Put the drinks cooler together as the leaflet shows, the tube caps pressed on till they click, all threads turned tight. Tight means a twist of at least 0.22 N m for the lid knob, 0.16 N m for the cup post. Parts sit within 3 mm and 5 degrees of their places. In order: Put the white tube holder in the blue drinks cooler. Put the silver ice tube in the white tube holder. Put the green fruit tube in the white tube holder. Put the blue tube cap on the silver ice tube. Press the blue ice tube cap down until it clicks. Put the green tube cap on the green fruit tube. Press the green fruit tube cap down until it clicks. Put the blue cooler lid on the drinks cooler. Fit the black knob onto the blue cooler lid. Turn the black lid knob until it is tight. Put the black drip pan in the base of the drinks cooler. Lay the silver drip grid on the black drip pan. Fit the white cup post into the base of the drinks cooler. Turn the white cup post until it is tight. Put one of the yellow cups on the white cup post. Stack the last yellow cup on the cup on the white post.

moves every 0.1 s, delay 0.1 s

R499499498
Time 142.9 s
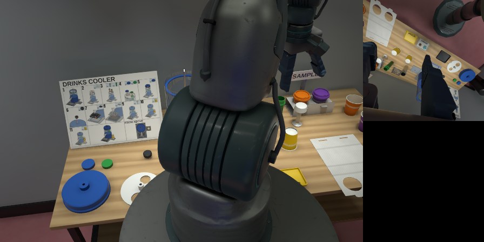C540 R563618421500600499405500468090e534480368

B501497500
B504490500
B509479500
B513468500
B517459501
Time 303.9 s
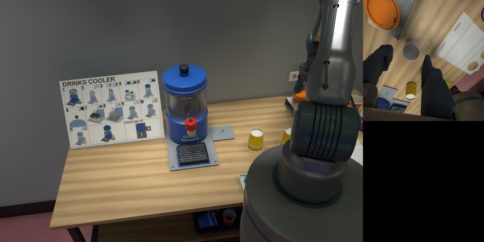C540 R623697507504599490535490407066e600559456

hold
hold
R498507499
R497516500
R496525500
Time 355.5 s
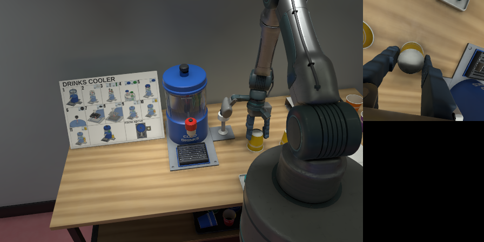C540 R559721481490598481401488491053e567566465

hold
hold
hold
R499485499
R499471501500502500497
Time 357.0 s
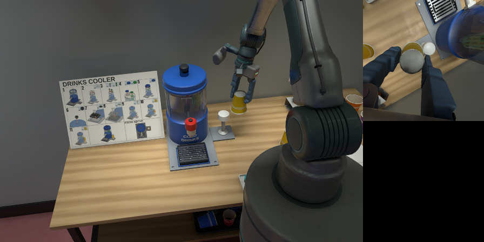C540 R542684506479598494426488567050e564546450

R478510518501517500500
R484509512500512500500
R492505506500506500500
R497502501
R500499500501501500500
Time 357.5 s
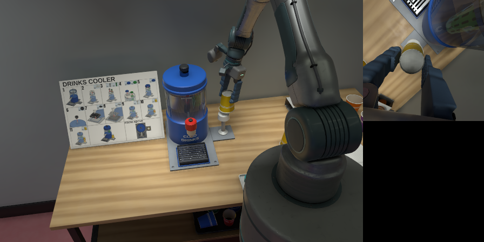C540 R533688513479598498443489581050e558551453

hold
hold
hold
R495501494
R491504489
R490506488501499500500
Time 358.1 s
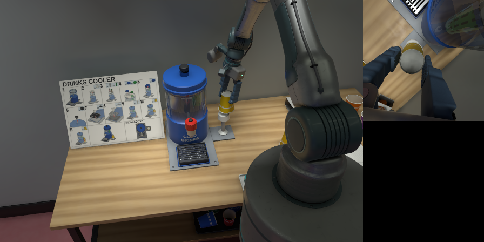C540 R532688512479598499443489582050e558551453

R493506492
R496505495
R498506498
R500509499
R500514499
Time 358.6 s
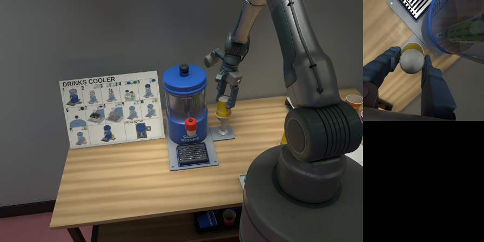C540 R530692510479598500443488581050e556552453

R501521498
R500525499
R500527499
R500525499
R500519499
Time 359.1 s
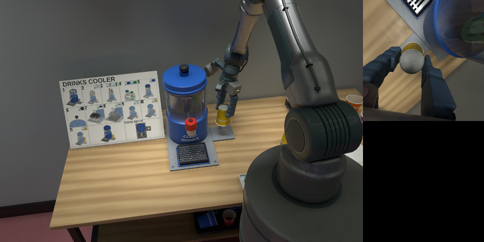C540 R530704510479598499443488581050e554559459

R500512499
R500505499
R500502499
hold
hold
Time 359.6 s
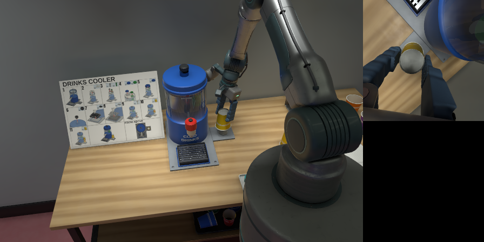C540 R530709510479598500443488581051e554564462

hold
hold
R501499498500500500513
hold
hold
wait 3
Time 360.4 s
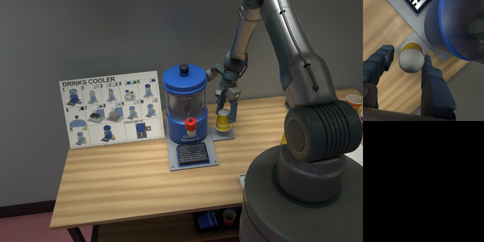C540 R530709510479598500443488581064e554564462

R500499499
R499497500
R498494502
R498483502
R500472501
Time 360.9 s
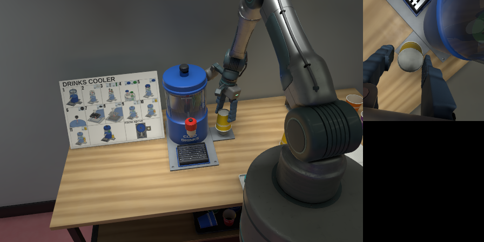C540 R529708510479598499443488581064e554563462

R507468497
R517472493500498500510
R534478488500496501500
R549484483500493501500
R558493478500493500500
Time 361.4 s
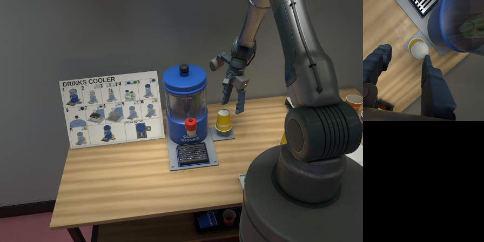C540 R538695508478598499440487579074e559554455

R560502477500493499500
R559509476499493499500
R559513475499493499500
R559515475499493499500
R558515475500494498500
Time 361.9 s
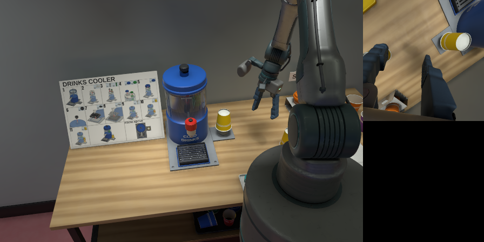C540 R568697497478598496430487571074e577550453

R553516477500494498500
R545516479500495499500
R534515484500496499500
R523512489500497499500
R512507494
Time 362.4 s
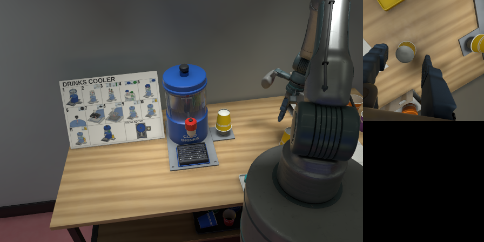C540 R591705488479598495424487564074e593554454

R505502497
hold
hold
hold
R500507499
R500516498
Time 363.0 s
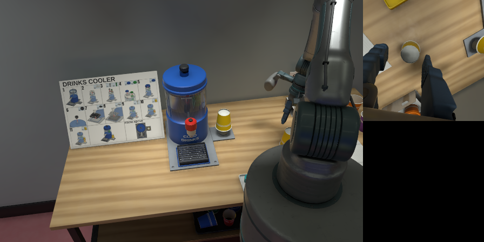C540 R594707487480598494424488564074e596556455

R500524498500501500500
R500526498
R500522498
R500515498500500499500
R501508498
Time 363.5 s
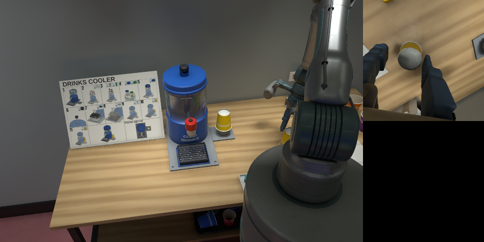C540 R594718486480598494424488564074e598564460

R501504497
R501501497
hold
R500499499
R500499499500500500477
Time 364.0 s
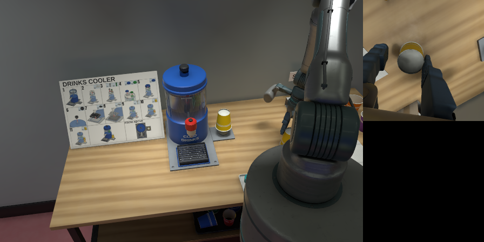C540 R595721486480598494424489564074e598566461

hold
hold
hold
hold
hold
hold
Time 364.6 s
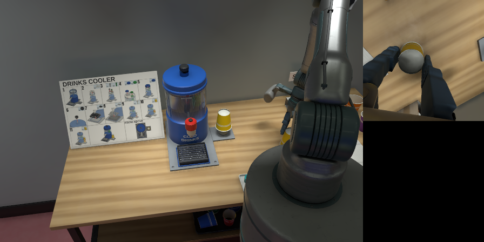C540 R595721486480598494424489564053e598566461

hold
R499485499
R497472500500500500497
R488463505500501500496
R476463510500503500509
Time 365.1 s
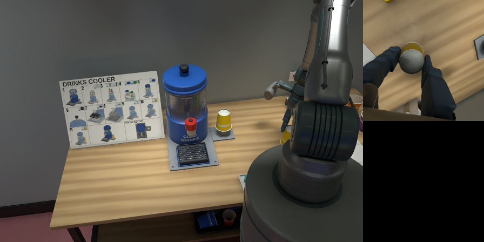C540 R594714486480598494424489564051e596559457

R463463517500504500500
R455463521500505501500
R450463523499506501500
R450463523499506501500
R449464523500506501500
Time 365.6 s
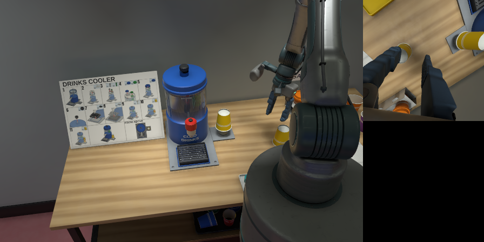C540 R576697494480598495429489570050e583550453

R449466523500506501500
R446472523500507501500
R445479523501507501500
R448491522501506501500
R454501520501505501500
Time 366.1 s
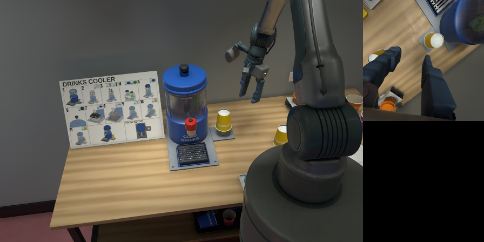C540 R550683506480598497438490578050e567545448

R465509515501504501500
R475510510501503500500
R487507504501502500500
R495502501
hold
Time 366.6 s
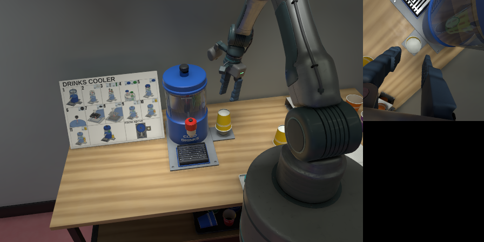C540 R533686513480598499443490581050e558550452

R501499500
hold
hold
hold
R514504493500498500500
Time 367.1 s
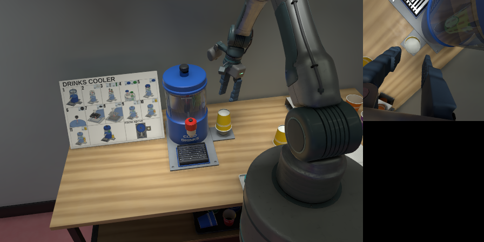C540 R533686513480598499443489581050e558550452

R529509487500496500524
R545514480500495500500
R552516478500494500500
R557519475500493500500
R557520475500493500500
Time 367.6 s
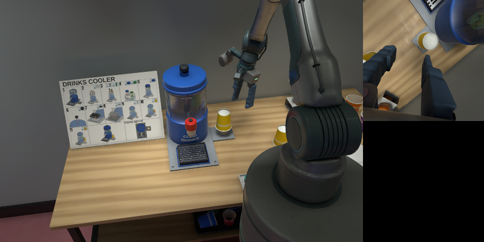C540 R549691507479598498438489577071e566550453

R557520475500494500500
R555519475500494499500
R550518476500494499500
R543517479500495499500
R533514484500496499500
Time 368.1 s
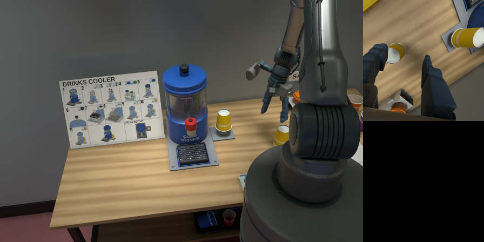C540 R577701496479598496430488570074e584553455

R523511488
R512506493
hold
R500499499
R500499499500499500500
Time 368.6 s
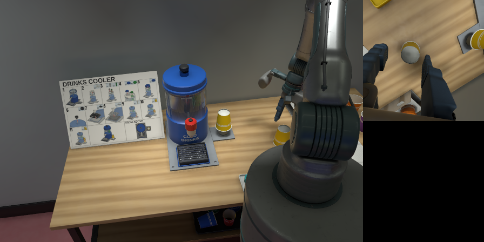C540 R588707491479598495427488567074e592556456

hold
hold
hold
R499507499
R500515499500501499500
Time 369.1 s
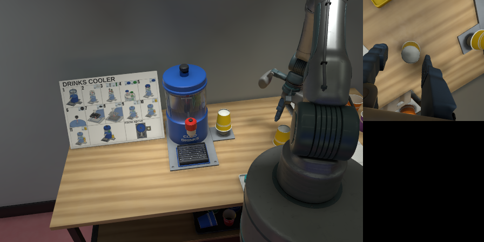C540 R588707491479598495426488567074e592556456

R500524499
R500526499
R499523498
R500515498
R501508497
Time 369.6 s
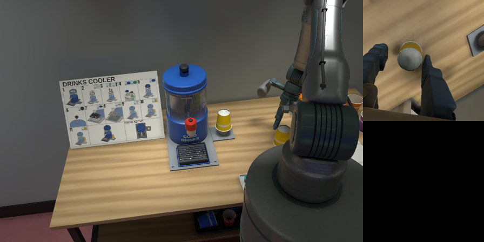C540 R588719491480598495427489567074e593565462

R502504496
hold
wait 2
R500499499500500500476
hold
hold
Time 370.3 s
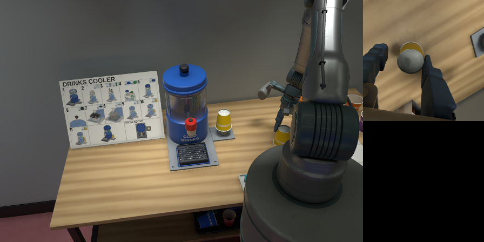C540 R589721490480598495427489567074e594567463

hold
hold
hold
hold
hold
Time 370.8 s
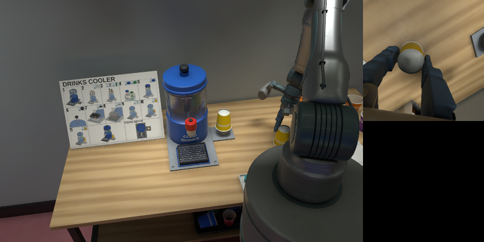C540 R589721490480598495427489567054e594567463

hold
hold
R498484499
R496469501
R484458506500502500500
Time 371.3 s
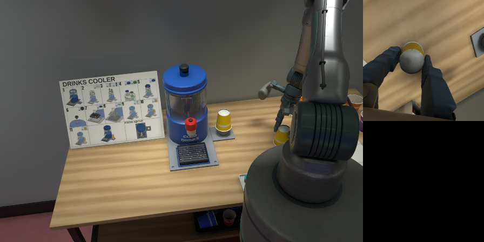C540 R589719490480598495427489567051e594566462

R471457512500503500500
R458456518500504500500
R451456521500505500500
R447457522500506501500
R447459523500506501500
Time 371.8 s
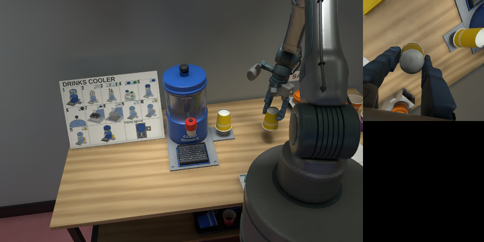C540 R574698497480598496431489571051e581551454

R446463523500507501500
R444469523500507501500
R444483521500506501500
R449498519500505501500
R460509515501504501500
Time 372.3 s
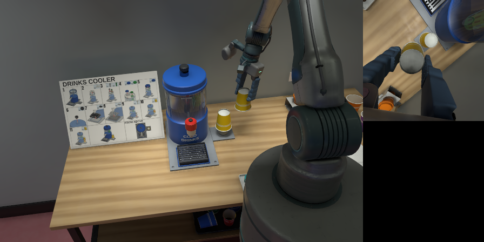C540 R546682509480598498440489579051e565545449

R473510510501503501500
R486507504501502500500
R495502501
hold
R501500499
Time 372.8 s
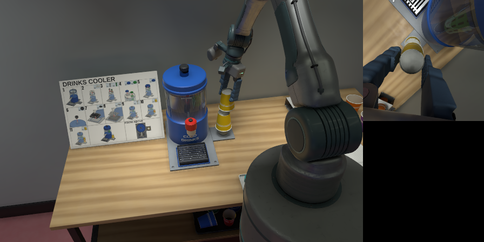C540 R533686513480598499443489582051e558550452

hold
hold
hold
R495501493500500501500
R491504488
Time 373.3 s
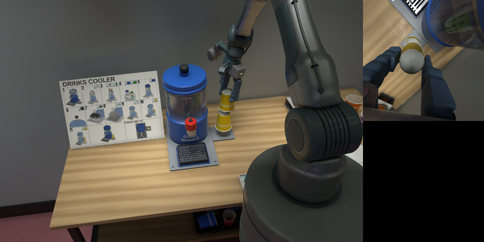C540 R533686513480598500443489582051e558550452

R490506487
R493505491
R496506494
R499508497
R500513499
